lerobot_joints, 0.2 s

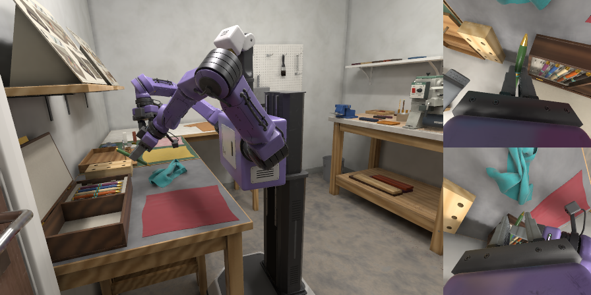R joints 135 40 73 103 -17 -99 34, 436 -83 181, 0 26 -97, -83 54 14, 33. L joints 148 22 57 121 -84 -51 114, 489 -18 131, 68 -29 -68, 18 96 -23, 12. Torso joints 576. Base. Camera 368 905 376, -22 -94 -26, -97 24 -5
{"right_j1.pos": 135.0, "right_j2.pos": 39.8, "right_j3.pos": 72.6, "right_j4.pos": 103.0, "right_j5.pos": -16.6, "right_j6.pos": -99.0, "right_j7.pos": 33.8, "right_grip.pos": 35, "left_j1.pos": 147.6, "left_j2.pos": 21.9, "left_j3.pos": 56.9, "left_j4.pos": 121.2, "left_j5.pos": -84.2, "left_j6.pos": -50.6, "left_j7.pos": 114.4, "left_grip.pos": 13, "t1.pos": 575.8, "forward.pos": 0.0, "left.pos": 0.0, "turn_left.pos": 0.0}

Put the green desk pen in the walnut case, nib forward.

{"right_j1.pos": 134.3, "right_j2.pos": 40.6, "right_j3.pos": 74.5, "right_j4.pos": 109.4, "right_j5.pos": -16.4, "right_j6.pos": -106.2, "right_j7.pos": 23.2, "right_grip.pos": 35, "left_j1.pos": 142.9, "left_j2.pos": 18.4, "left_j3.pos": 58.5, "left_j4.pos": 108.0, "left_j5.pos": -60.0, "left_j6.pos": -61.1, "left_j7.pos": 98.7, "left_grip.pos": 7, "t1.pos": 576.0, "forward.pos": 0.0, "left.pos": 0.0, "turn_left.pos": 0.0}
